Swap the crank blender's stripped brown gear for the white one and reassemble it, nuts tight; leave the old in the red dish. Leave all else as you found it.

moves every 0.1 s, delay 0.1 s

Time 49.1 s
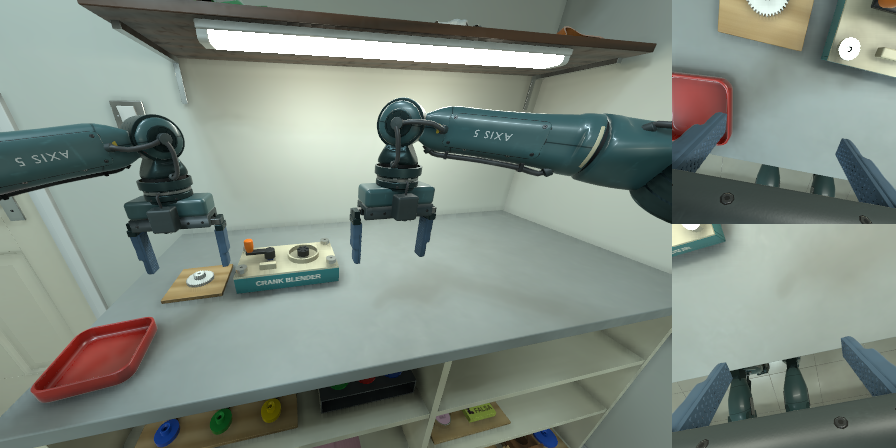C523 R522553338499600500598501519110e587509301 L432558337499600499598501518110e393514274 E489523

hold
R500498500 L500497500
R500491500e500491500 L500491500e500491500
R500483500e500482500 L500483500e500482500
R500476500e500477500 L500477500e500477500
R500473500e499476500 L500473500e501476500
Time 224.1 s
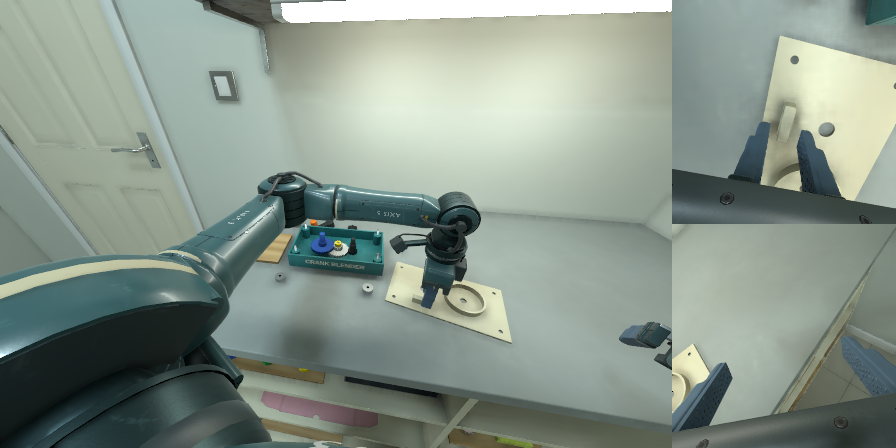C534 R605573279557571542559500419110e622538199 L548603330500600500541500591029e474549343 E539534

hold
hold
L500500500500500500471
hold
hold
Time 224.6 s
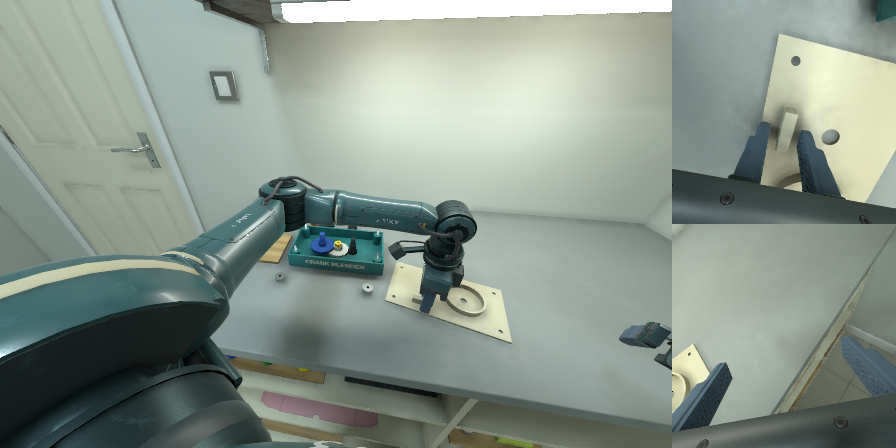C534 R605573279557571542559500419110e622538199 L548607330500600500541500591029e474550343 E539534

hold
hold
hold
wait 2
L500484500
L499467500
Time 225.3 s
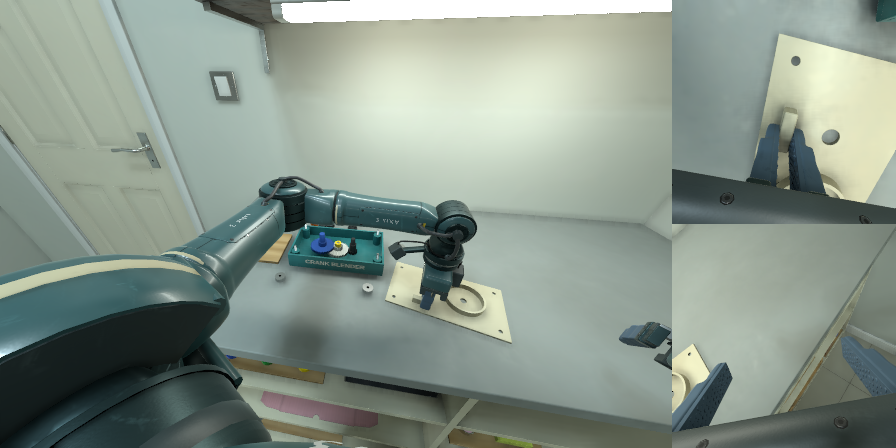C534 R605573279557571542559500419110e622538199 L548607330499600500541500591012e474550343 E539534

L497452501
L491450502500499499500
L478460506500498499500
L462476511500496500500
L449489514500494500500
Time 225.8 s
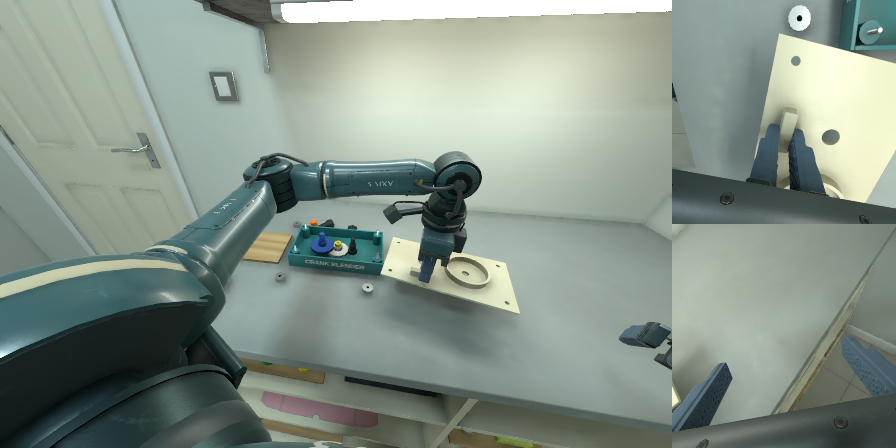C534 R605574279557571542559500419110e622538199 L541586332500600500540500592012e469541344 E539534

L443496515500493500500
L441500516500493500500e438500497
Re500503501 L440501516500494500500e438499491
L440500517501494500500e438500486
L440500517501493500500e440501480
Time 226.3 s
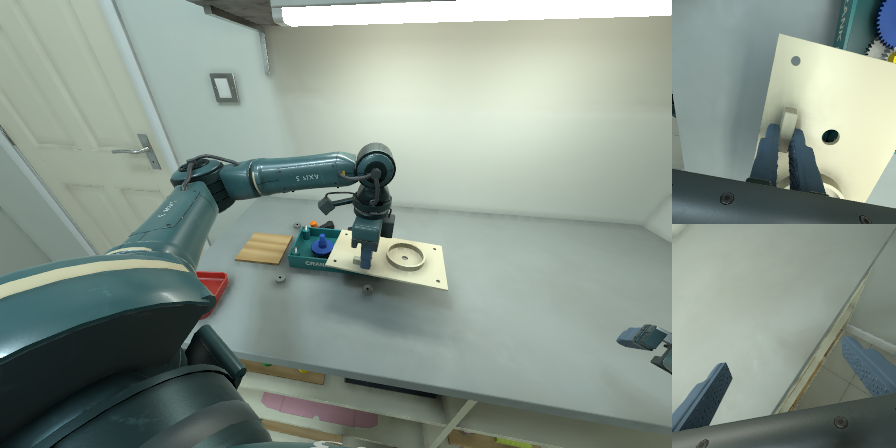C534 R605575279557571541559500419110e622539199 L511586340500600500528500596012e440541344 E539534

L441499516500493500500e444499476
L443500515500494500500
L455502512500495500500
L468504509500496500500
L484503505
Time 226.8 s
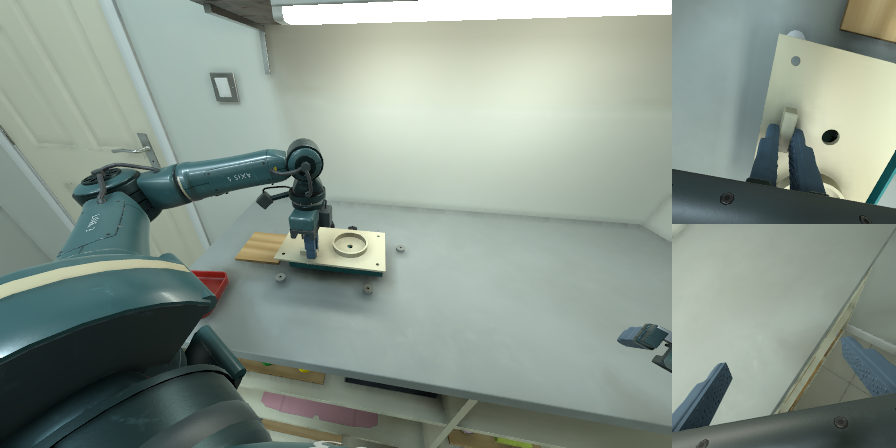C534 R605574279557571542559500419110e622540199 L484586348500600500518500598012e412541332 E539534

hold
L500499500501500500500
hold
hold
L506500511
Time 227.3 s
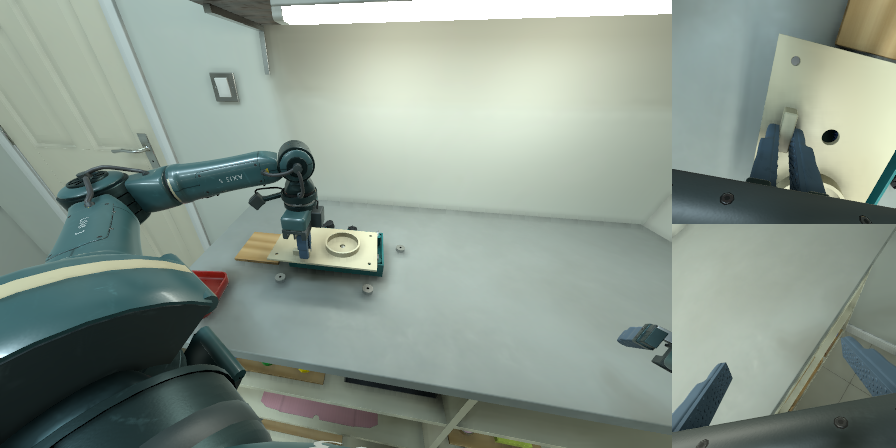C534 R605574279557571542559500419110e622540199 L480587349500600500517500599012e408541329 E539534

L512500522
L515500528
L514501529501501499500
L512504524
L509507518
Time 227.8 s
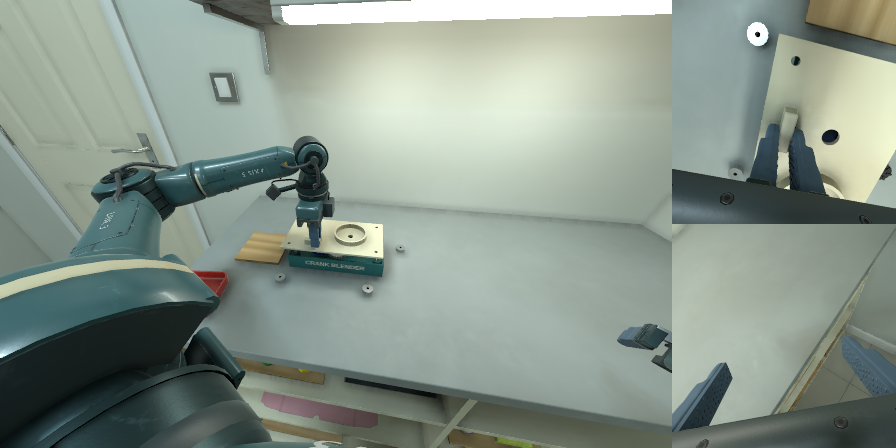C534 R605574279557571542559500419110e622540199 L486587361500600500517500598012e416542334 E539534

L505505510
hold
hold
hold
hold
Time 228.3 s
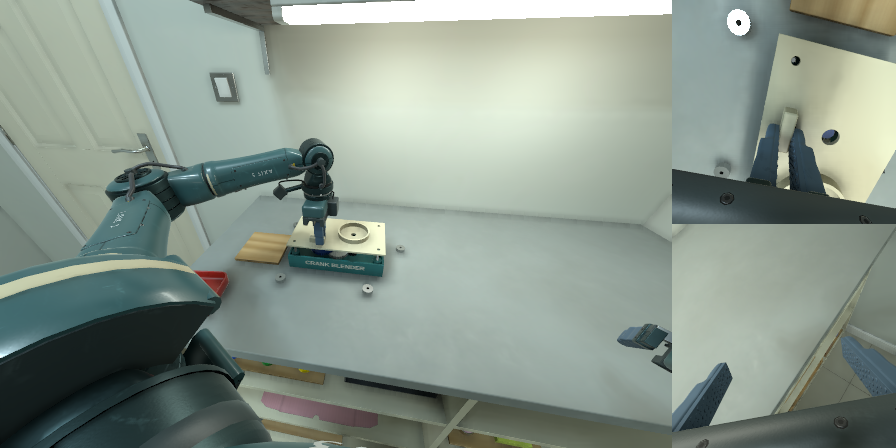C534 R605574279557571542559500419110e622540199 L488589364500600500518500598012e419543336 E539534

L500500499
L500501499
L500503499
L500504500
L500505500
L500505500
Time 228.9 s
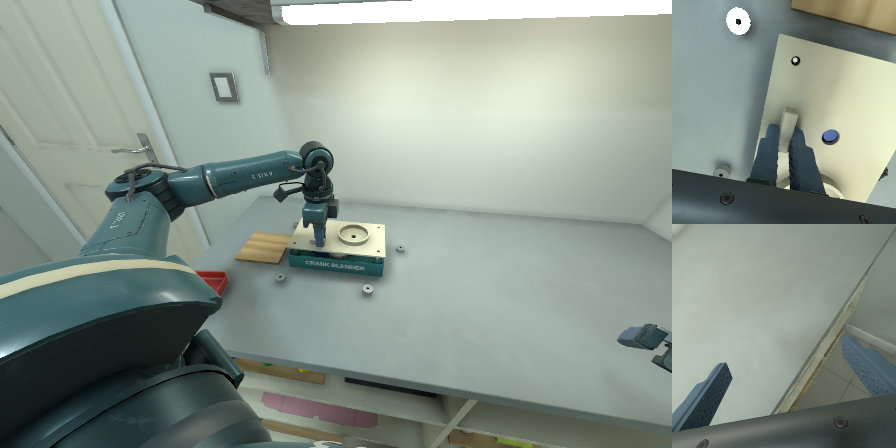C534 R605574279557571542559500419110e622540199 L488591364500600500518500598012e419543336 E539534

L500505500
L500505500
L500505500
L500505500
L500505500
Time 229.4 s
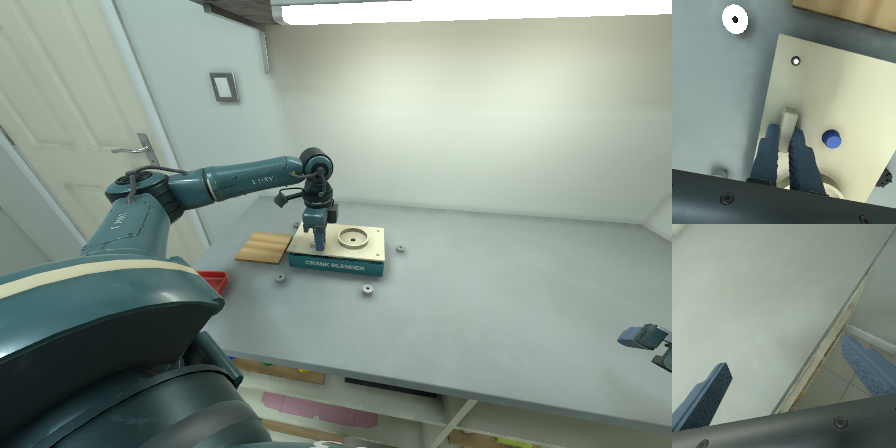C534 R605574279557571542559500419110e622540199 L488594364500600500517500599012e418544336 E539534

L500505500
L500505500
L500504500
L500503500
hold
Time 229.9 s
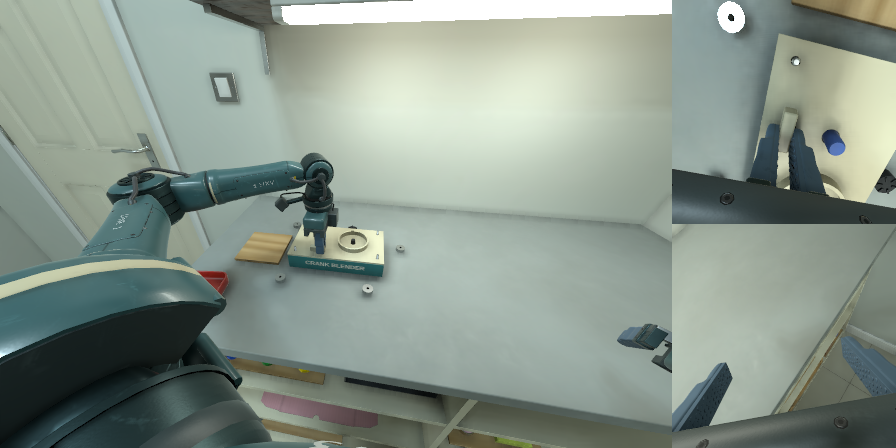C534 R605574279557571542559500419110e622540199 L488597364500600500518500598012e418545336 E539534

hold
L500501500500500499515
L500500500
hold
L500497500
L500486499500499500500
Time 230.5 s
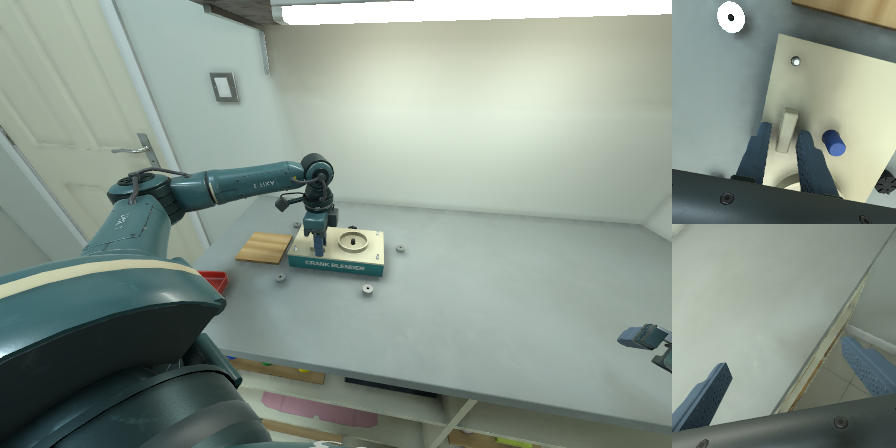C534 R605574279557571542559500419110e622540199 L488597364500600500517500598027e418545336 E539534

L497475498500496500512
L487474493500482500500
L476480487500467500500
L468490481499456500500
L464497479499451500500
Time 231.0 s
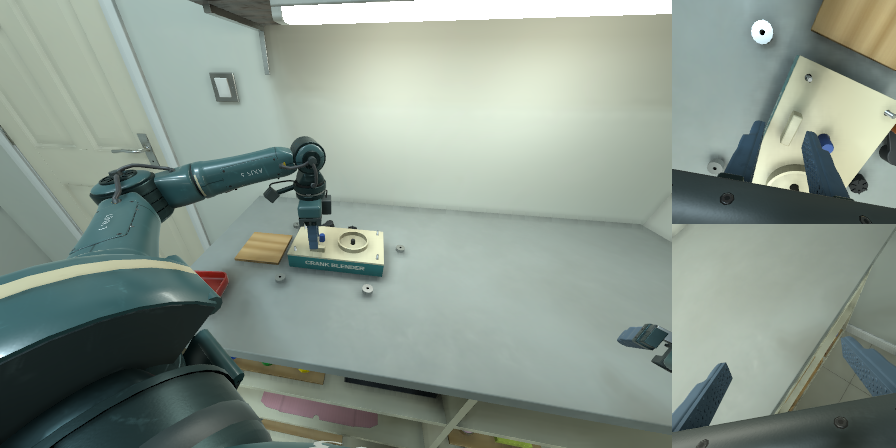C534 R605574279557571542559500419110e622540199 L483587361500600500492500600039e414542333 E539534

L464503479499448500500
L467506481500447500500
L474513485499448500500
L481520490499450500500
L489526494499454500500
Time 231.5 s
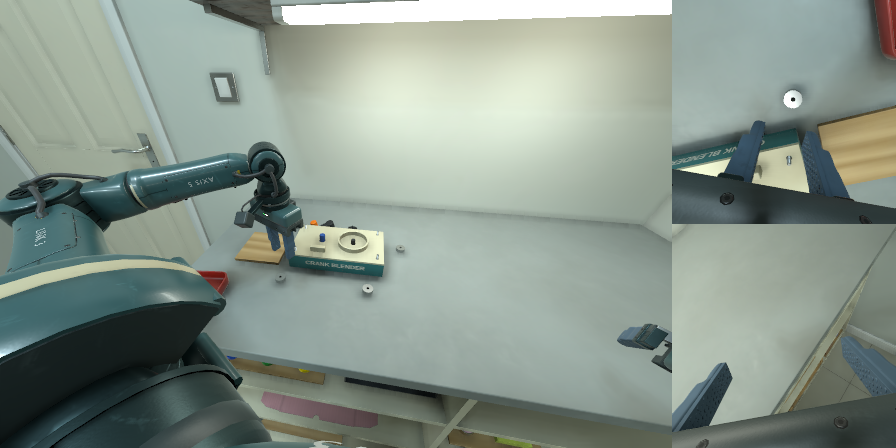C534 R605574279557571542559500419110e622540199 L466589351501600501416500553039e398541319 E539534

L495526497500463500500
L499516499500479500500
L500506500500492500500
hold
hold
